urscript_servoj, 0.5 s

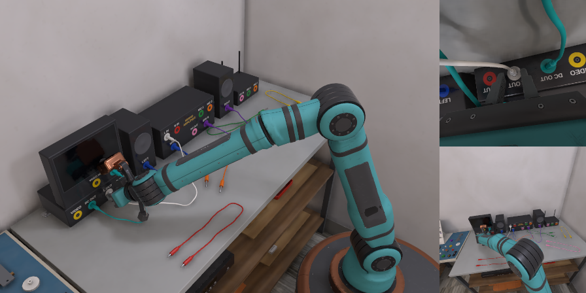R joints -38 17 102 -71 35 94, 818 433 41, 83 -5 -56, 6 100 1, 30. Camera -20 1035 955, 46 -66 -60, -83 -56 -2
servoj([-0.6594, 0.2998, 1.7733, -1.2439, 0.6150, 1.6406])
rq_move(187)

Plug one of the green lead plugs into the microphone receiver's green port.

servoj([-0.6938, 0.2378, 1.8163, -1.2289, 0.6434, 1.6356])
